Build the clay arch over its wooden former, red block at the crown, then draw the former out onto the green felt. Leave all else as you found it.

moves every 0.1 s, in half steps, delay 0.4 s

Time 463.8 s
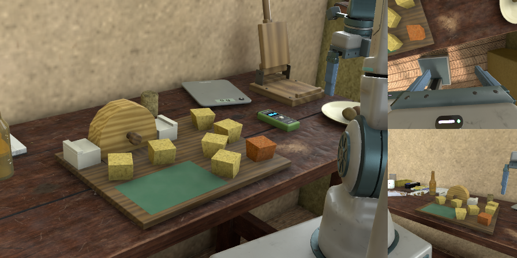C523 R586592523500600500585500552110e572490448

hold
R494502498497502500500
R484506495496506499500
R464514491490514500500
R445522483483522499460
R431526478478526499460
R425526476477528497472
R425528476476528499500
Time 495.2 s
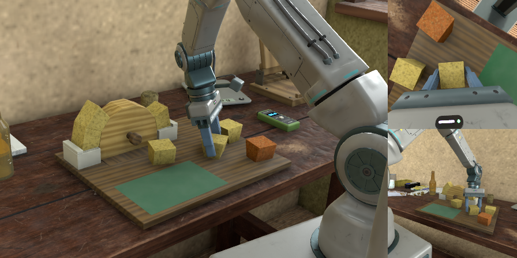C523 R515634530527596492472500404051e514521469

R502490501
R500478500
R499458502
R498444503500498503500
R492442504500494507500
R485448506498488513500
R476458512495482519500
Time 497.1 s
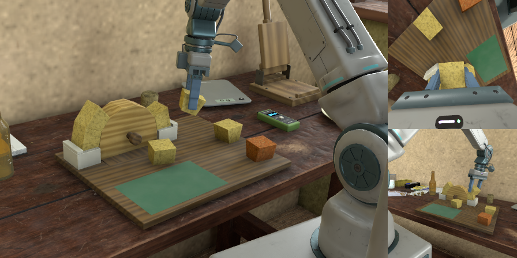C523 R498610538489598486517488402051e531512472

R459492517493476525500
R459498514495474526500
R460504510495474526500
R464508508496478522500
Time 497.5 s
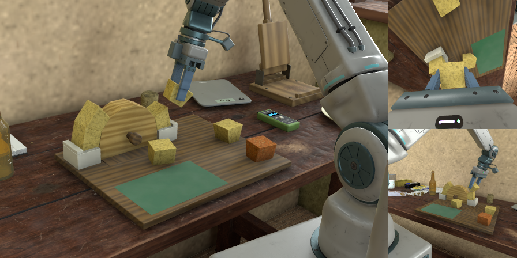C523 R489607542474594479538490408051e535516479

R470510507495482519500
R479508504496486515500
R489504502498492509500
R494500501499496504500
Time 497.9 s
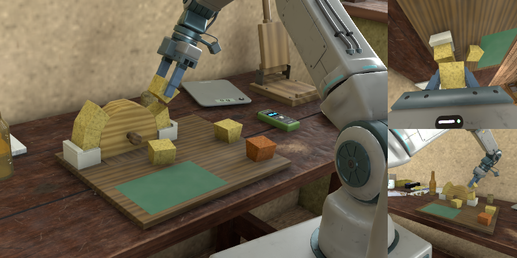C523 R480606545462587469556495418051e536525487

hold
hold
hold
R501504498
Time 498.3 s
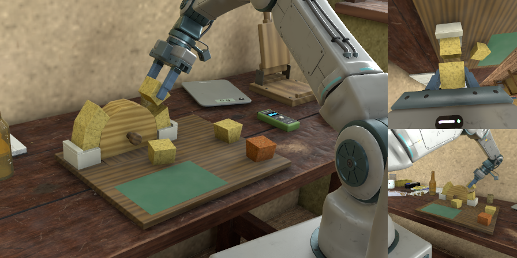C523 R475608546457582462565500424051e536532492

R500510497
R498518496
R496522495501500498500
R496522495
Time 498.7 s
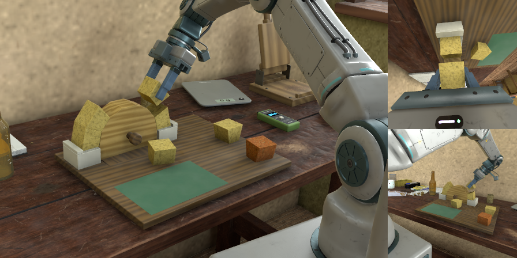C523 R475608546456581462566500425051e536533493

R496518495
R497512498
R498506499
hold
